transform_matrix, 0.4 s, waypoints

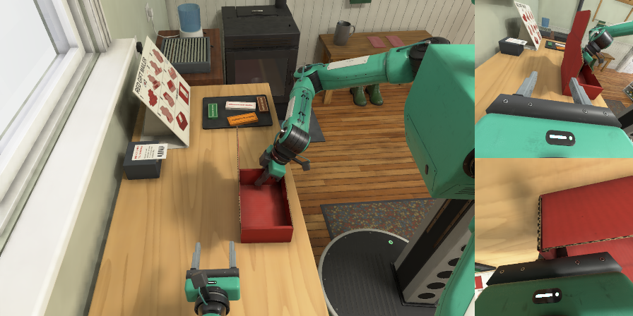R 591 -42 22, 48 5 -88, -9 100 0, 9. L 690 295 157, 9 -98 -17, -100 -10 2, 68. Base. Camera 604 674 836, 6 -71 -70, -100 -7 -1
right matrix: -0.874 -0.088 0.479 0.591 -0.076 0.996 0.045 -0.042 -0.481 0.003 -0.877 0.022; gripper: 0.009
left matrix: 0.038 -0.995 0.091 0.690 -0.169 -0.097 -0.981 0.295 0.985 0.022 -0.172 0.157; gripper: 0.068
base: 0.000 0.000 0.000

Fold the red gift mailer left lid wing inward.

right matrix: -0.863 -0.089 0.497 0.592 -0.076 0.996 0.047 -0.042 -0.499 0.003 -0.867 0.018; gripper: 0.000
left matrix: 0.031 -0.997 0.076 0.679 -0.166 -0.080 -0.983 0.248 0.986 0.018 -0.168 0.163
